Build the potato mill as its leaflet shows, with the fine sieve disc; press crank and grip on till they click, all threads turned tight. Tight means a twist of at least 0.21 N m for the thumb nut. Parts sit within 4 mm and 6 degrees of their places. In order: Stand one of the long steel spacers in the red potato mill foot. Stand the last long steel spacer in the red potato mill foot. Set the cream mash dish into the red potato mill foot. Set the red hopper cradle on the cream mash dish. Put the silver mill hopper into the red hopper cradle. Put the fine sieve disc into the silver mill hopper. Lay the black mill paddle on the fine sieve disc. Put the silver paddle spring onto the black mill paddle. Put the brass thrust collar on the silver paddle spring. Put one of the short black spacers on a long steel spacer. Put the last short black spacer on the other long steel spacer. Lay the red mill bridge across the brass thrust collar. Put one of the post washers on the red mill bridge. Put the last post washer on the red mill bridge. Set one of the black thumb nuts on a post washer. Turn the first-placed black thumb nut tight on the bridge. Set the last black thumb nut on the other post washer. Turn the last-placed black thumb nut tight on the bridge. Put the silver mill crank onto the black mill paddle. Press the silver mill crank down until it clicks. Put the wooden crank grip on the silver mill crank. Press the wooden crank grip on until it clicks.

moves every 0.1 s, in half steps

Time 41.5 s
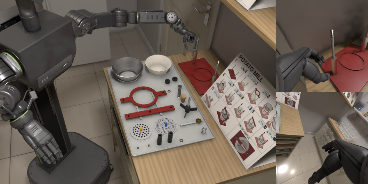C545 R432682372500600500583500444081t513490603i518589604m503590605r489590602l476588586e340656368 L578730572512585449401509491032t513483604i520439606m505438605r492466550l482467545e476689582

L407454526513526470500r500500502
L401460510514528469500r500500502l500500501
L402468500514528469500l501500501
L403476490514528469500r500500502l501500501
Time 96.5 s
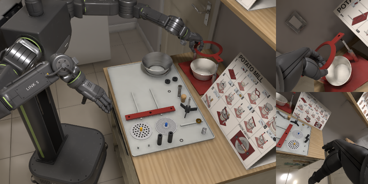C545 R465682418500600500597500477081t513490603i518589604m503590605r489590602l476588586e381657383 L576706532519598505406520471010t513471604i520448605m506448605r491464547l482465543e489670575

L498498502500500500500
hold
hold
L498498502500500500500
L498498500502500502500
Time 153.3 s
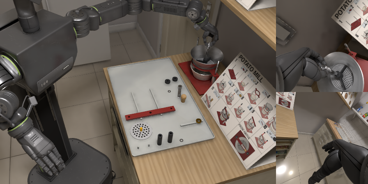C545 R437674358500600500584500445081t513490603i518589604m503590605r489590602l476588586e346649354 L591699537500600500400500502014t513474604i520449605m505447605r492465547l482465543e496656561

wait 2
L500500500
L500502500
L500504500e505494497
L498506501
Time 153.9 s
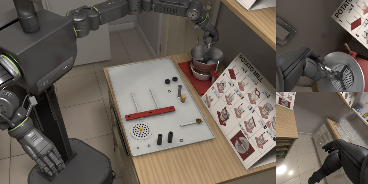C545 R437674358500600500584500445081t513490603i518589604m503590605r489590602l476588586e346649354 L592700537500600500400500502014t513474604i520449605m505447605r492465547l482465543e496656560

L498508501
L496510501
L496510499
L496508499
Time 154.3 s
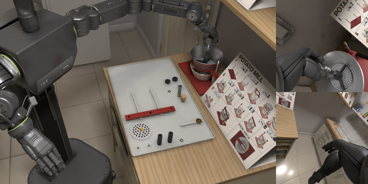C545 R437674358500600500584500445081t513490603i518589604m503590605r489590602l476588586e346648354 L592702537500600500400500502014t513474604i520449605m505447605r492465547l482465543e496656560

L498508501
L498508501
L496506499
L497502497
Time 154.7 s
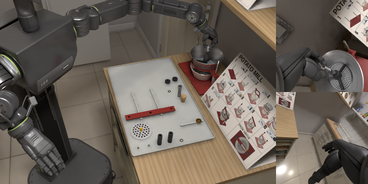C545 R437674358500600500584500445081t513490603i518589604m503590605r489590602l476588586e346648354 L591703537500600500400500502013t513474604i520449605m505447605r492465547l482465543e496656560

L499500498
L502502501
L499504502
L498506501
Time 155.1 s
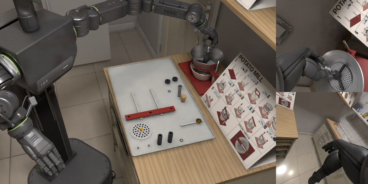C545 R437674358500600500584500445081t513490603i518589604m503590605r489590602l476588586e346648354 L592704537500600500400500502014t513474604i520449605m505447605r492465547l482465543e497656560

hold
Lt500491497r499499500
hold
hold
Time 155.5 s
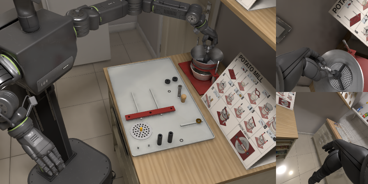C545 R437674358500600500584500445081t513490603i518589604m503590605r489590602l476588586e346648354 L592704537500600500400500502014t513474604i520449605m505447605r491464547l482465543e496657560

L496514499
L498532499
L498546499
L498550501
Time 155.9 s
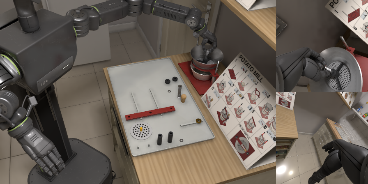C545 R437674358500600500584500445081t513490603i518589604m503590605r489590602l476588586e346648354 L592710537500600500400500502014t513474604i520449605m505447605r491464547l482465543e497658560

L498542501
L496532501
hold
hold
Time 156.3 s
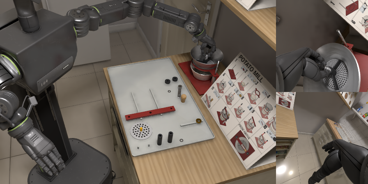C545 R437674358500600500584500445081t513490603i518589604m503590605r489590602l476588586e346648354 L592716537500600500400500502014t513474604i520449605m505447605r491464547l482465543e497659559

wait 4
Lt500495499i500503499m500503499
Lt500499500i500501500m500501500
Lt500501500i500499500m500499500
L498494499t500501500i500498500m500498500
L498476499t500502500i500497500m500497500
L498454493500502500500t500503500i500497500m500497500
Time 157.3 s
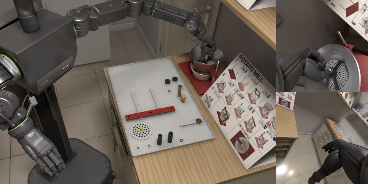C545 R437674358500600500584500445081t513490603i518589604m503590605r489590602l476588586e346648354 L592714537500600500400500502019t513477604i520446605m505445605r491464547l482465543e497659559

L492434471500510500500t500506500i500492500m500494500r500502502l500501503
L484428444500520500500r501502503
L478444413500530500500m500496500r500501505l501501505
L475468389500538500500t500502500r500500504
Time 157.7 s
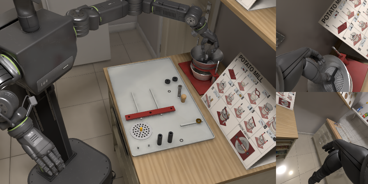C545 R437674358500600500584500445081t513490603i518589604m503590605r489590602l476588586e346648354 L589703526500600500401500516030t513482604i520439605m505439605r492466551l482466547e497657560

L473496380500542500500i500499500l500500502
L472512382500544500500r500500502l500500501e521502477
L475524389499546502500r500500502l500500501e523502471
L475530396498546501500
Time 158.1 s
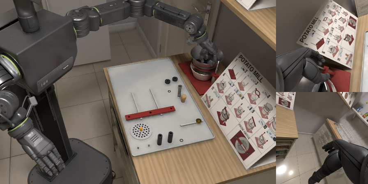C545 R437674358500600500584500445081t513490603i518589604m503590605r489590602l476588586e346649354 L584705505500600501409500542031t513483604i520439605m505439605r491466554l482466548e500657556

L476534400498546499500l500500501
L475538402498544499500r500500501
L477542404500544500500
L477546404500544500500
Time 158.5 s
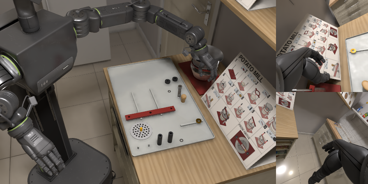C545 R437674358500600500584500445081t513490603i518589604m503590605r489590602l476588586e346649354 L580713487500600501425500566032t513483604i520438605m505439605r491466555l482466549e504660549

L477552404500544500500r500501501
L477556402498544499500
L477564402498544499500
L477570402498544499500
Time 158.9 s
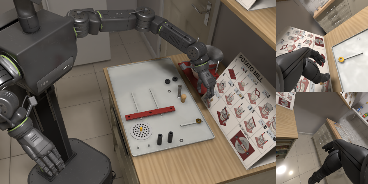C545 R437674358500600500584500445081t513490603i518589604m503590605r489590602l476588586e346649354 L576724469500600500446500584032t513483604i520438605m505439605r491467556l482466549e509666538

L478578409500538500500e519542418
L479582419500532500500e512542420
L484572444500520500500
L490556468
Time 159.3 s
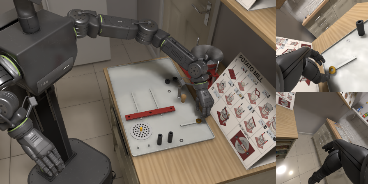C545 R437674358500600500584500445081t513490603i518589604m503590605r489590602l476588586e346649354 L573738455499600500462499593032t513483604i520438605m505439605r491467556l482466549e511673524

L495532488499504498500
L497514497
hold
hold
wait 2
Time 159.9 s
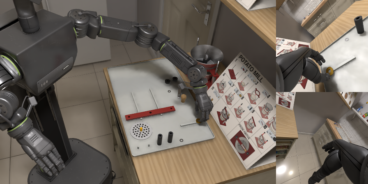C545 R437674358500600500584500445081t513490603i518589604m503590605r489590602l476588586e346649354 L573741454500600500463500593032t513483604i520438605m505439605r491467556l482466549e511676522

hold
L499498504
hold
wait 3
Lt500503501i499496501m500503499
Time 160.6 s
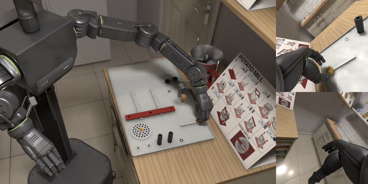C545 R437674358500600500584500445081t513490603i518589604m503590605r489590602l476588586e346649354 L573741455500600500463500593032t513483604i520438605m505439605r491467556l482466549e511676522

Lt500512502i498487502m499514490
Lt500521501i496478500m499524473
Lt500523498i495478497m500520465
Lt500517497i494485496m501510470
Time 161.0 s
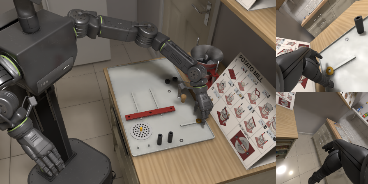C545 R437674358500600500584500445081t513490603i518589604m503590605r489590602l476588586e346649354 L573741455500600500463500593053t512504605i515415605m505463574r491467556l482466549e511676522

Li496493498m501502483
hold
hold
Lm500500499
L498500501t500492501i500505502l501501501
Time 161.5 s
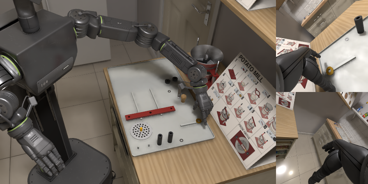C545 R437674358500600500584500445081t513490603i518589604m503590605r489590602l476588586e346649354 L573741455500600500463500593061t512511603i512411604m505463563r491467556l482466549e511676522

L498506501t500488497i500510499
L498512501t500485491i500511497
L498514501t500488487i500511489
L498514501t500490489i500511487
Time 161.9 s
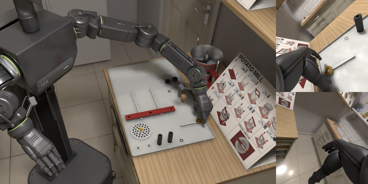C545 R437674358500600500584500445081t513490603i518589604m503590605r489590602l476588586e346649354 L573743455500600500463500593038t513494596i513425601m505463563r491467556l482467550e511677522

L498514501t501491494i501510491
L498514499t500496498i500503496
L498516499t501496499i501503499
L498516501t500499500
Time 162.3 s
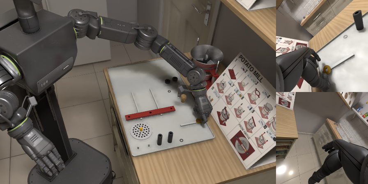C545 R437674358500600500584500445081t513490603i518589604m503590605r489590602l476588586e346649354 L573745454500600500463500593026t513487591i513433592m505463563r491467556l482467550e511679520

L499516504t500496499i501505499m500500498r500499498l500500499
L498514501t500499500i499500500m500500499r500499500l500499500
L498514501t500499500i500502500r500500499l500500499
L498514499t500501500i500500501m500500501r500500501l500500501
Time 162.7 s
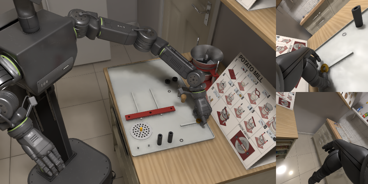C545 R437674358500600500584500445081t513490603i518589604m503590605r489590602l476588586e346649354 L573749455500600500463500593023t513485590i513436591m505463561r492466555l482467550e510680519

L498514501i500502500
L498512501502500501500i500500501
Li500499500
Li500499500
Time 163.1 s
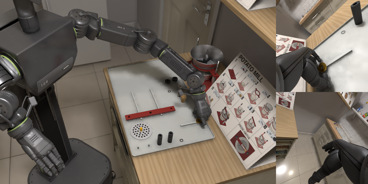C545 R437674358500600500584500445081t513490603i518589604m503590605r489590602l476588586e346649354 L573751455500600500463500593023t513485590i513436592m505463562r492466556l482467550e510682518

hold
hold
Lt501496500i501505500
hold
Li500505500
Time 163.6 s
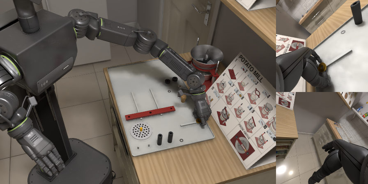C545 R437674358500600500584500445081t513490603i518589604m503590605r489590602l476588586e346649354 L573751455500600501463499593018t514482590i514440592m505463562r492466556l482467550e510682517

Lt500498500i500505500
Lt500498500i500505500
Lt500497500i501505500
Lt501497500i501505500
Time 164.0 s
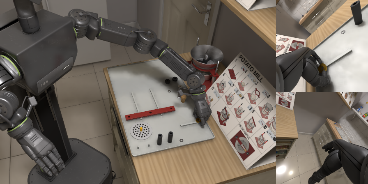C545 R437674358500600500584500445081t513490603i518589604m503590605r489590602l476588586e346649354 L573751455500600501463499593013t514480590i515445592m505463562r492466556l482467550e510682517

Lt500499500i500501500
Lt500499499i500502498m500500499r500500499l500500499
L499498502t500496498i501505497m500500497r500500497l500500498
Ll501500498
